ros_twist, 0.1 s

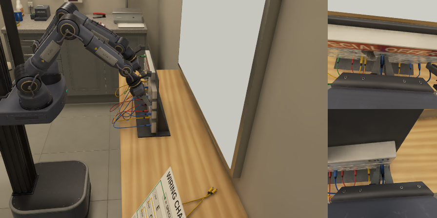R 632 -225 196, 50 -1 -87, -1 -100 0, 10. L 632 -25 255, 56 1 -83, 0 -100 -1, 11. Base. Camera 492 -1545 950, 14 85 -51, 99 -14 4

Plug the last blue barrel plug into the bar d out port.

right_twist: {linear: {x: 0.000, y: 0.000, z: 0.000}, angular: {x: 0.00, y: 0.00, z: 0.00}}
right_gripper: {position: 0.000}
left_twist: {linear: {x: 0.000, y: 0.000, z: 0.000}, angular: {x: 0.00, y: 0.00, z: 0.00}}
left_gripper: {position: 0.000}
cmd_vel: {linear: {x: 0.000, y: 0.000}, angular: {z: 0.00}}
